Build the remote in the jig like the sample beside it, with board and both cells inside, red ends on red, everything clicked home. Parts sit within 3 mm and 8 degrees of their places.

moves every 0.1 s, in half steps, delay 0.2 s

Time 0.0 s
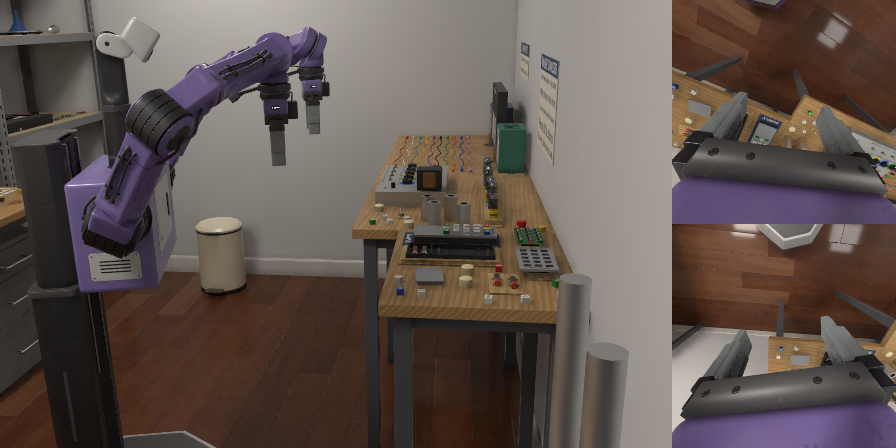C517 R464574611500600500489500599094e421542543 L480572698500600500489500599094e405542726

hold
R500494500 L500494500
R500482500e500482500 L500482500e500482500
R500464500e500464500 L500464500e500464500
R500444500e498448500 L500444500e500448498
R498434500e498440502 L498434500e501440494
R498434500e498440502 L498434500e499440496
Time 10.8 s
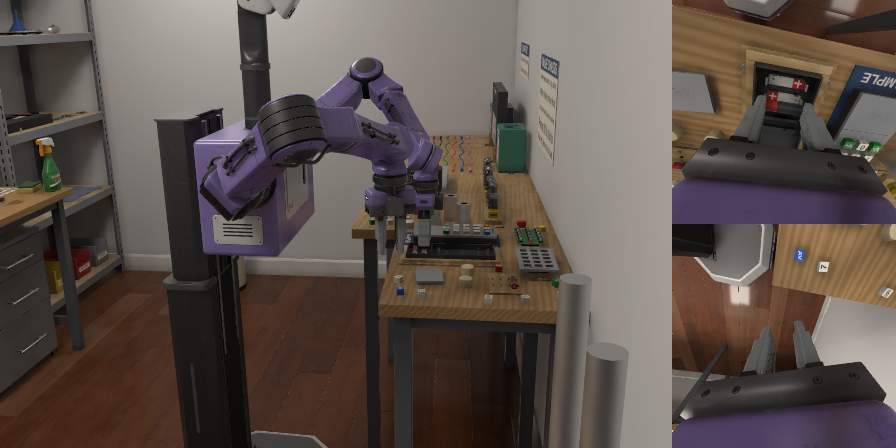C517 R522617580500600500598500520028e481542511 L549640663500600500516500599047e517541727

L500524500
L500524500
L500524500
hold
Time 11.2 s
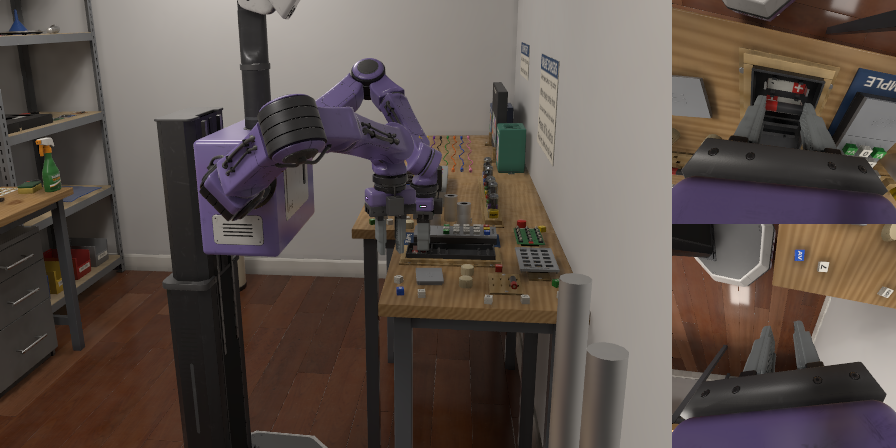C517 R522617580500600500598500520028e481542511 L549643663500600500516500599047e518542726

hold
L500506502e503508506
L500500502500500502510
L500498502500500502507
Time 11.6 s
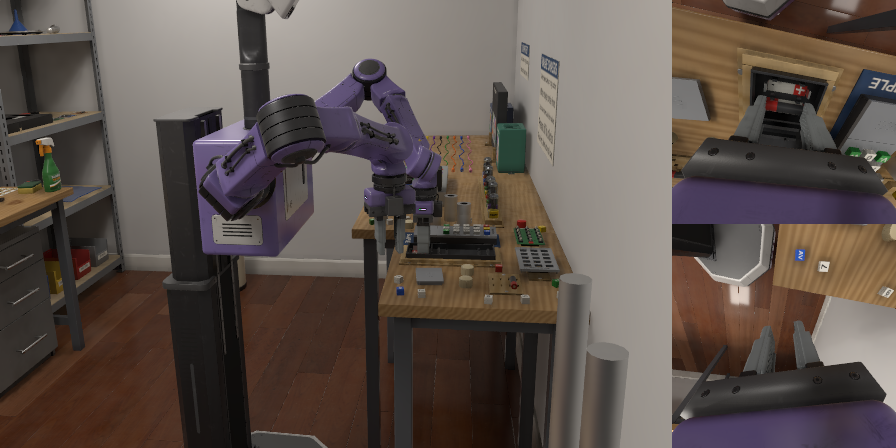C517 R522617580500600500598500520028e481542511 L549645663501600500516500599047e519542725

hold
hold
L500496500
L500488500
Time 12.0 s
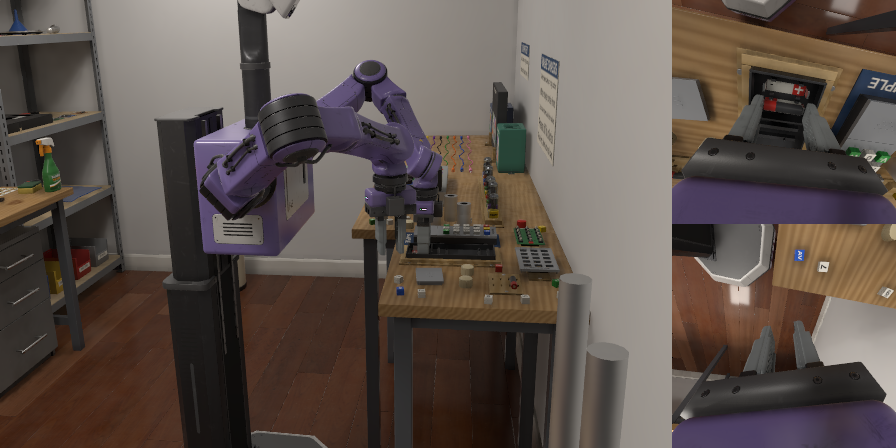C517 R522617580500600500598500520028e481542511 L549645663500600500516500599054e519543726

L500482500
L500482500
hold
hold
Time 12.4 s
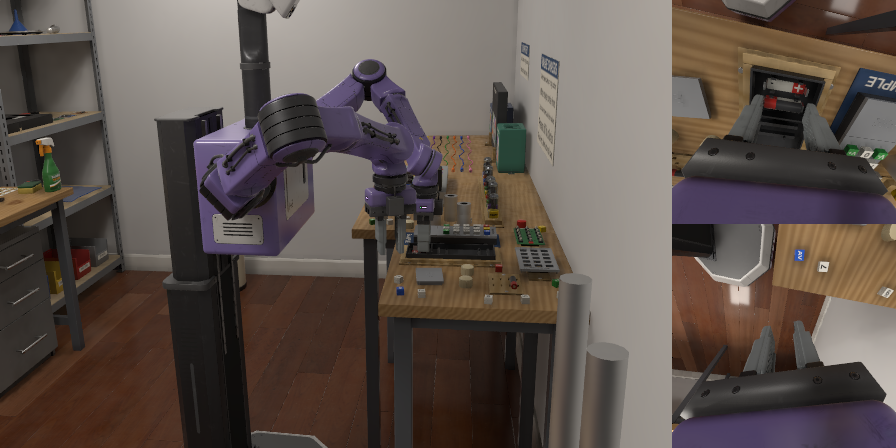C517 R522617580500600500598500520028e481542511 L549643663500600500516500599054e518542726

hold
hold
L500500500500500500465
hold
hold
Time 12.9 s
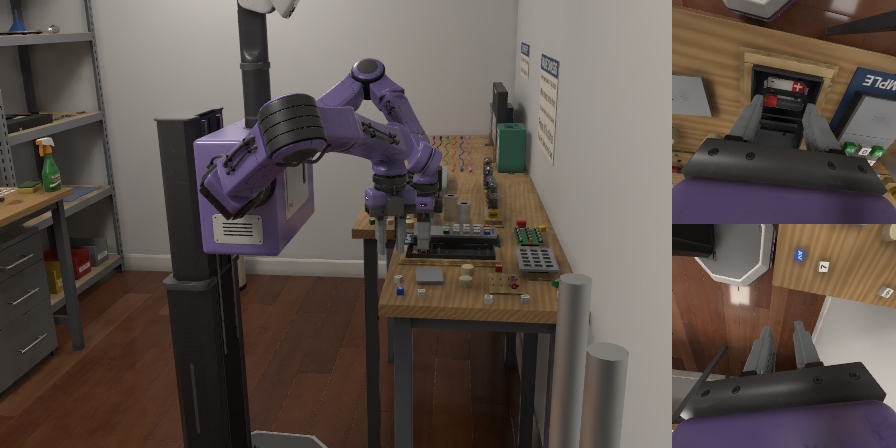C517 R522617580500600500598500520028e481542511 L549642663500600500516500599054e518542727

hold
L500506500
L500514500
L500524500
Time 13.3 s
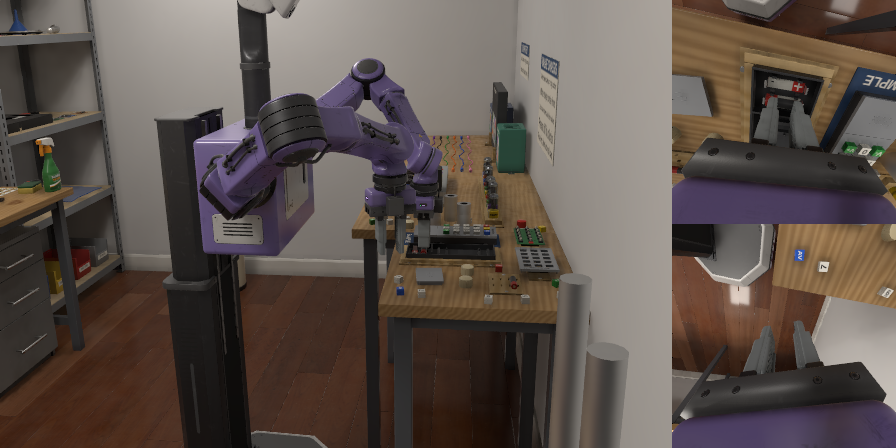C517 R522617580500600500598500520028e481542511 L549642663500600500516500599019e518542727

L500530500
L500528500
hold
hold
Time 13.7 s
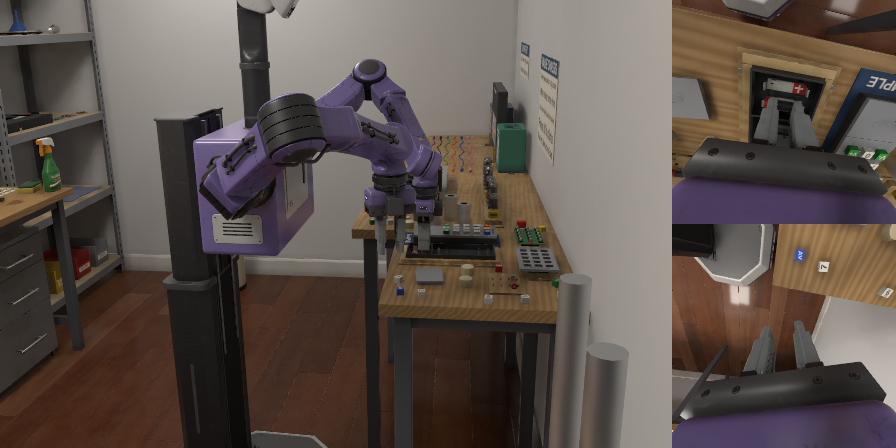C517 R522617580500600500598500520028e481542511 L549644663500600500516500599019e519542726

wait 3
L498506502
L500488502e491500508
L505470503e484494513
L513452506500504500500e481492516
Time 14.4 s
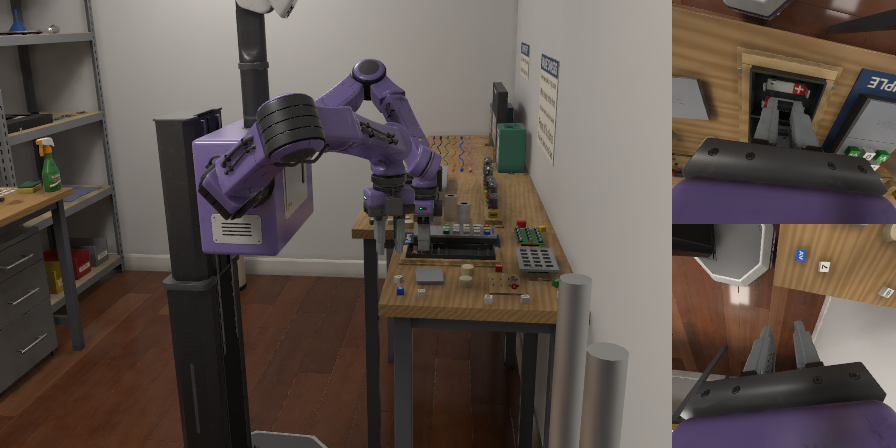C517 R522617580500600500598500520028e481542511 L549644663501600500516500599019e519542726

L537446511500516500500e485498517
L567454522500532500500
L608470532500556500500
L637486543500578500495
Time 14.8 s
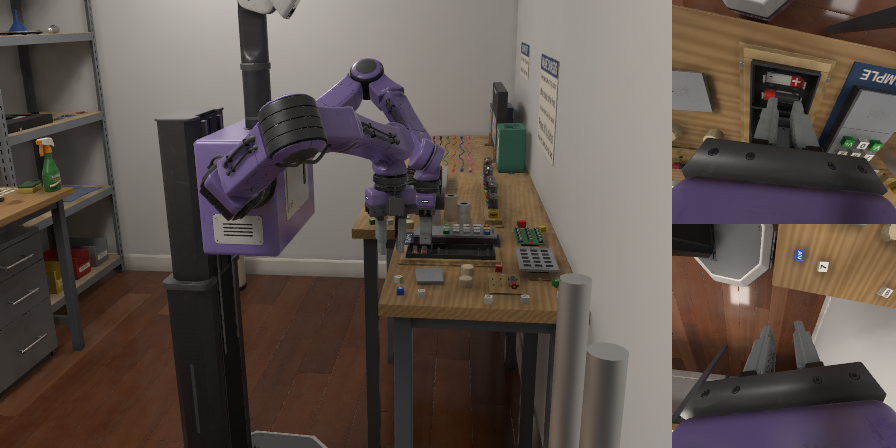C517 R522617580500600500598500520028e481542511 L551639664500600500519500598019e517542728

L654494548500598500500e539554492
L661498550500612500500e548560483
L663498552500620498500e554562471
L665500552500624498500e557560458
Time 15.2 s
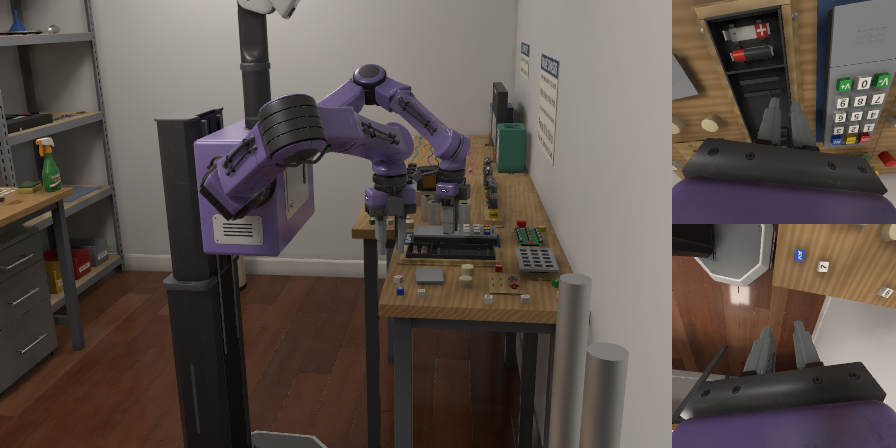C517 R522617580500600500598500520028e481542511 L569635669500600500552500585014e520547728

L665502552500620498500e560562443
L665502552500614498500e565566424
L656508549500598498500e564572408
L641514542500580498500e559576393
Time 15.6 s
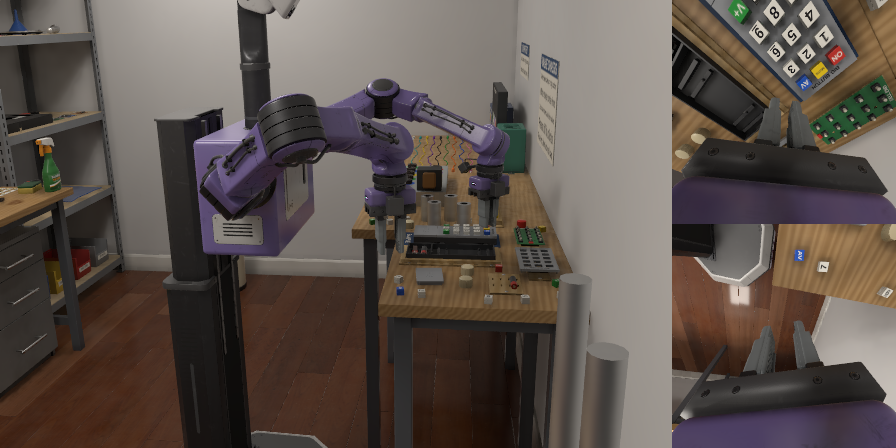C517 R522617580500600500598500520028e481542511 L592635677499600500590501544014e528556723

L604526531500554498500e544570404
L567534520502532498500e528558425
L533530510
L515518503
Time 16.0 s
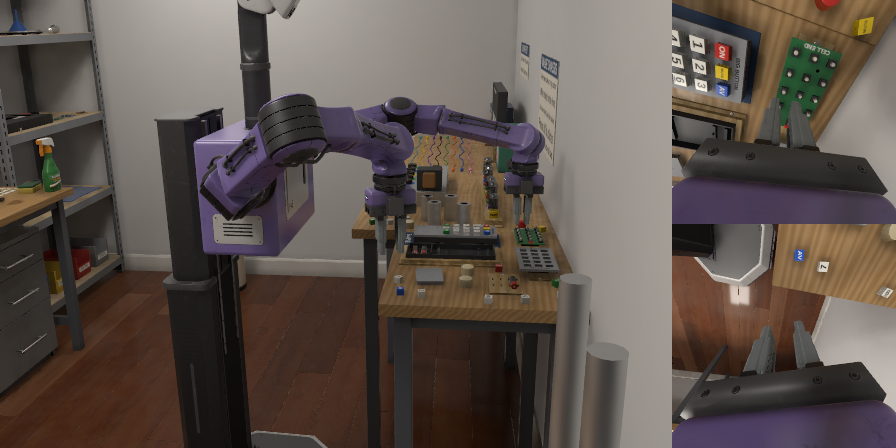C517 R522617580500600500598500520028e481542511 L618636685499600499600501490014e538568707

hold
L502502500500500498500
L502500500
hold
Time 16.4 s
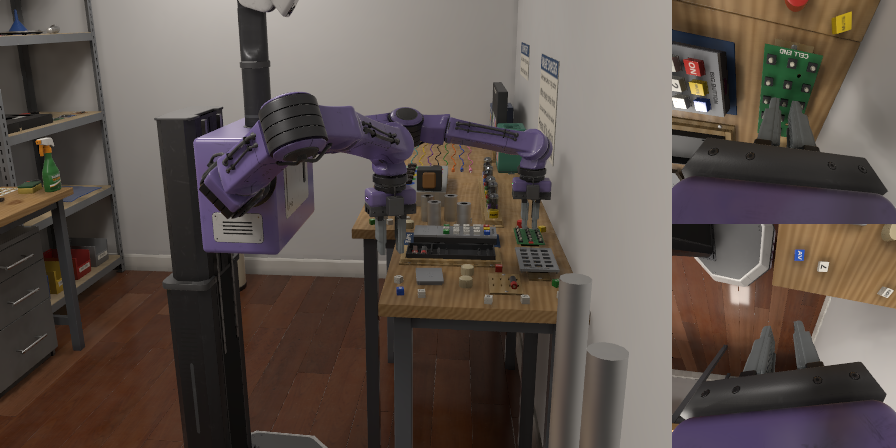C517 R522617580500600500598500520028e481541511 L622640686499600500599501484014e540573702

hold
L500508498
L498516498
L498522498
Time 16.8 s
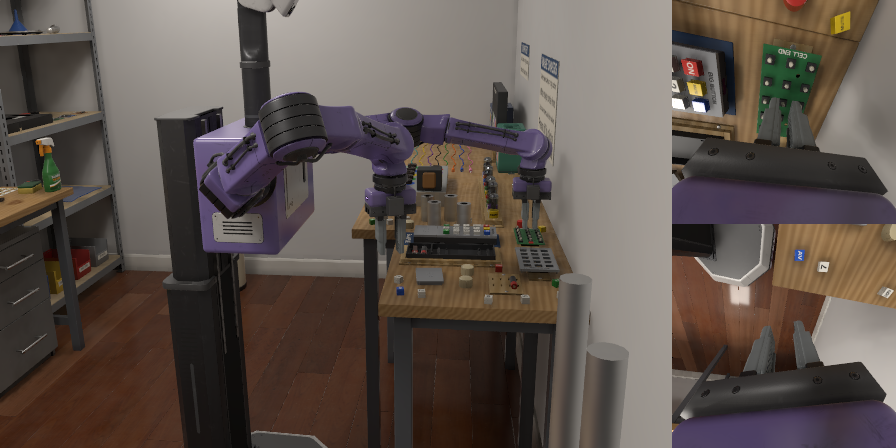C517 R522617580500600500598500520028e481541511 L622640686500600500599500484014e540573702

L498522500
L500520500
L500518500
hold
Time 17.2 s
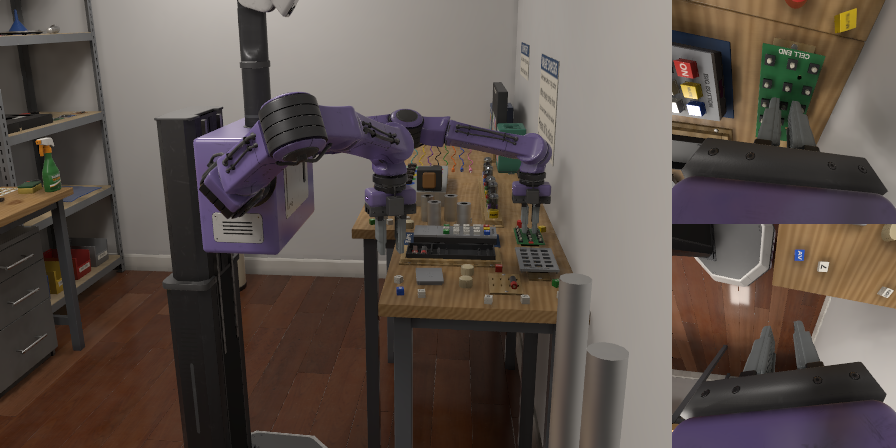C517 R522617580500600500598500520028e481541511 L622643686500600500599500484014e541574702

L500506500500500500486
hold
hold
hold
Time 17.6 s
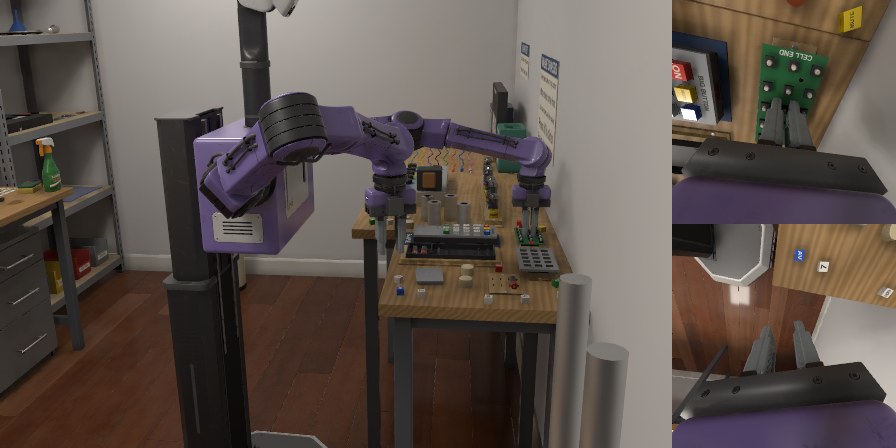C517 R522617580500600500598500520028e481541511 L622645686500600500599500484010e541575701

L500498498
L498482498
L493464497500498500500
L480450490500488500500
L461446479500474500500
L434454464500448500500
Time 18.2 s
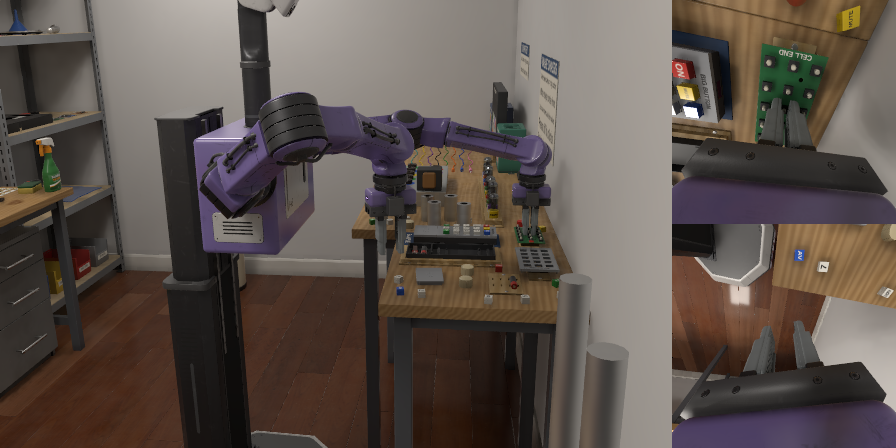C517 R522617580500600500598500520028e481541511 L622643686500600500599500484009e540573702

L409466450500422500500
L389480440500396500500e457428563
L377488434498376502500e457430549
L373494433498366502500e458432535
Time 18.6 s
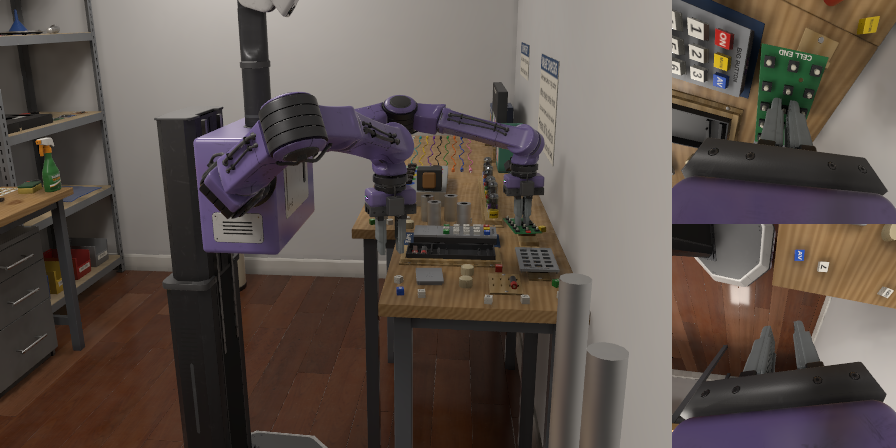C517 R522617580500600500598500520028e481541511 L614635681501600500600499506009e537564711

L371496433498362502500e461430520
L371500431498366502500e464428505
L371506433498376502500e468430494
L387516441498402502500e479444486
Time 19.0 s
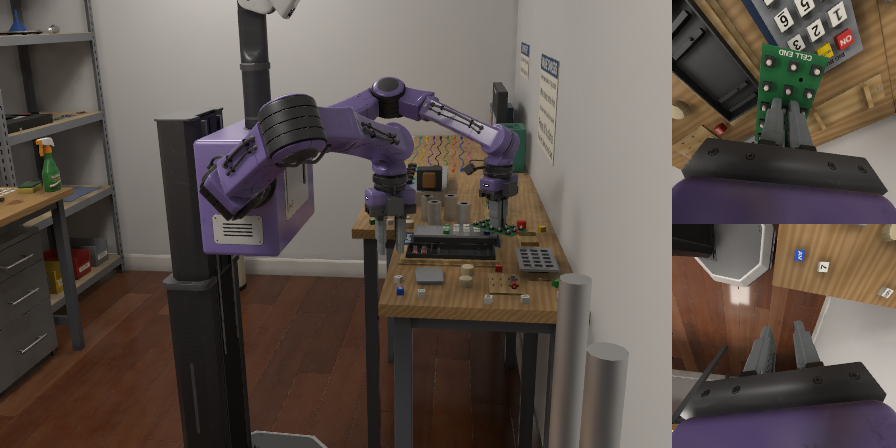C517 R522617580500600500598500520028e481542511 L595634671501600500574499567009e530553717

L409528452498430502500e488462482
L441536469500458502500e500484482
L468540484
L487528494
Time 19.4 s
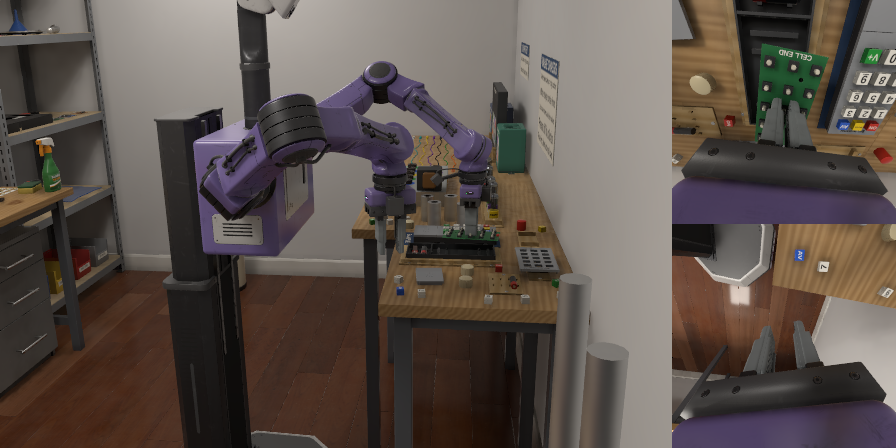C517 R522617580500600500598500520028e481542511 L577636661501600500525500597009e526543716

hold
hold
hold
hold
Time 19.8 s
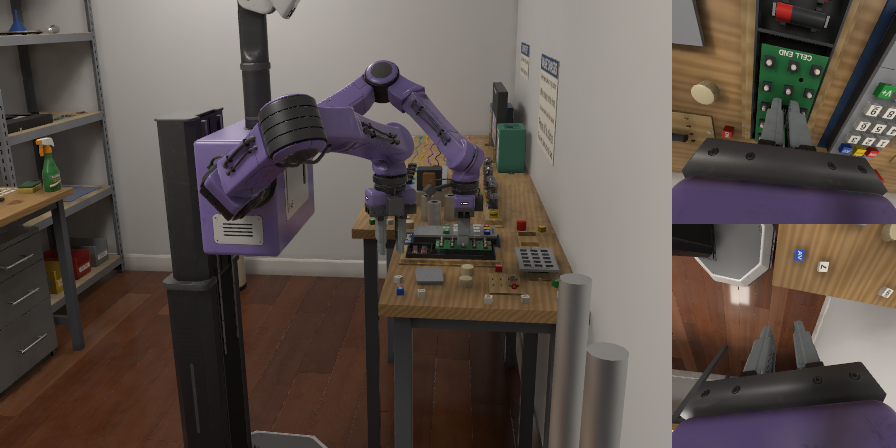C517 R522617580500600500598500520028e481542511 L573641659500600500516500599009e527543714

hold
L502508498
L500516498
L500520498
L500518498
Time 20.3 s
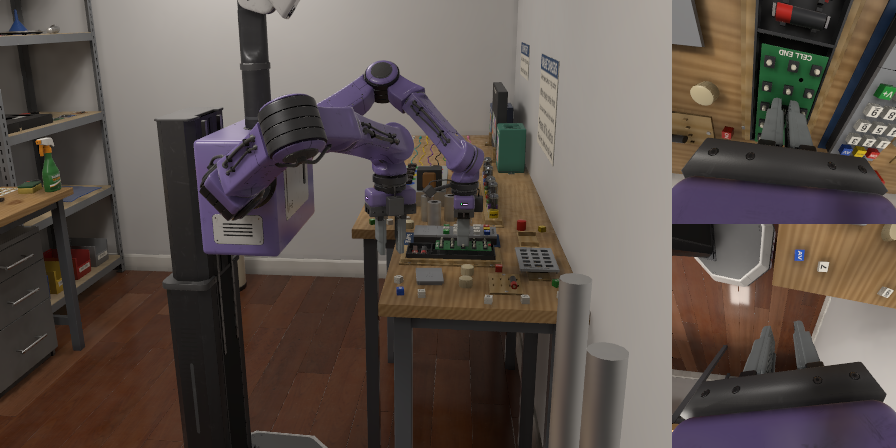C517 R522617580500600500598500520028e481542511 L573641659500600500516500599009e527543714

L500514500
L500512500
hold
hold
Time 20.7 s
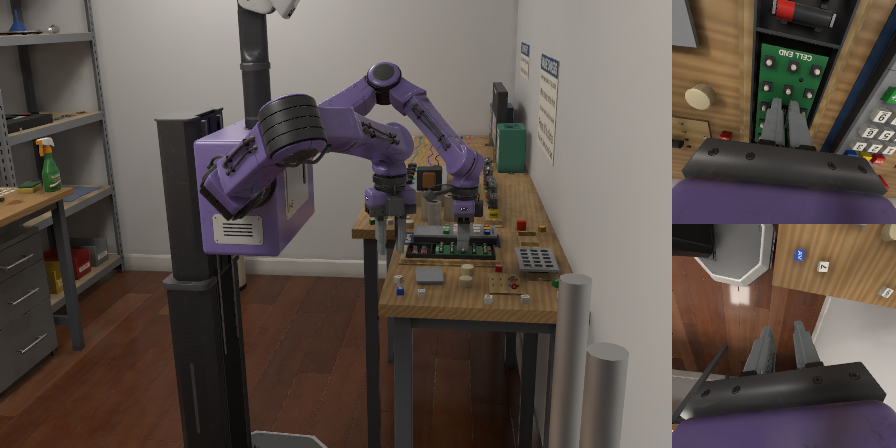C517 R522617580500600500598500520028e481542511 L573644659500600500516500599009e528544713

L500502500
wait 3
L500504500
L500506500
L500504500
L500502500500500500510
L500502500500500500504
hold
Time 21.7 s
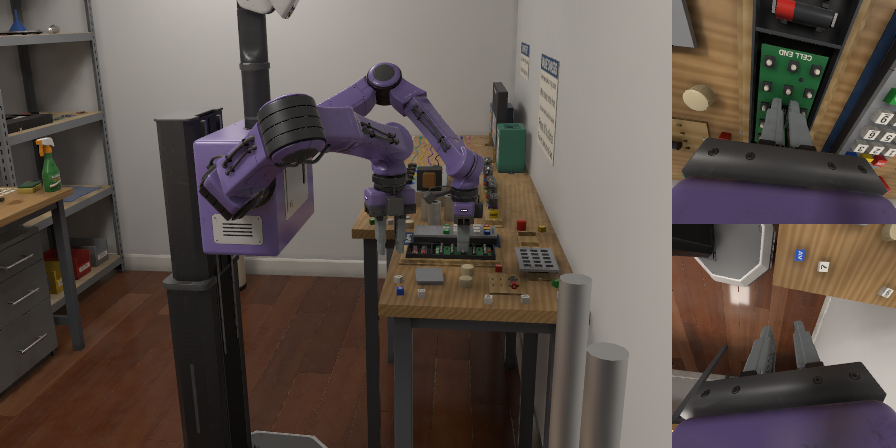C517 R522617580500600500598500520028e481542511 L573645659500600500516500599009e528544713

hold
L500498500
L500488500
L500474500
L502462498
